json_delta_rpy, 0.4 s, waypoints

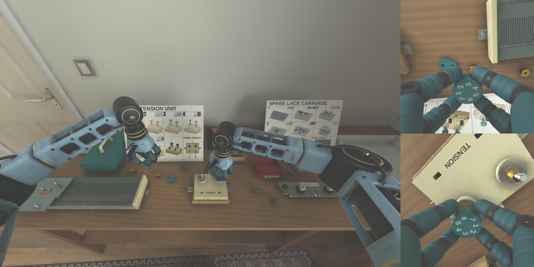R 466 -79 95, -1 0 -100, 67 75 0, 16, tips 19 -16 131, 19 16 131, -19 17 131, -19 -17 131. L 464 201 183, 0 -1 -100, 12 99 -1, 9, tips 19 13 131, 19 -13 130, -19 -13 131, -19 15 131. Base. Head 0 40. Camera 139 1 597, 76 0 -65, 0 -100 0

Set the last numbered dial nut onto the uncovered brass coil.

{"right": {"position": {"x": 0.0, "y": 0.1, "z": -0.3}, "rotation": {"roll": 0.0, "pitch": 0.0, "yaw": -16.8}, "grip": 0.06, "thumb": {"thumb_x": 0.0, "thumb_y": 5.3, "thumb_z": 0.0}, "index": {"index_x": 0.0, "index_y": -5.1, "index_z": 0.0}, "middle": {"middle_x": 0.0, "middle_y": -2.3, "middle_z": 0.1}, "ring": {"ring_x": 0.0, "ring_y": 3.6, "ring_z": -0.9}}, "left": {"position": {"x": 0.0, "y": -0.1, "z": 0.1}, "grip": 0.00, "thumb": {"thumb_x": 0.2, "thumb_y": -2.3, "thumb_z": -1.3}, "index": {"index_x": 0.0, "index_y": 3.2, "index_z": -1.1}, "middle": {"middle_x": 0.0, "middle_y": 4.5, "middle_z": -1.5}, "ring": {"ring_x": 0.0, "ring_y": -4.6, "ring_z": -1.5}}, "base": {"forward": 0.0, "left": -0.2, "turn_left": 0.0}}
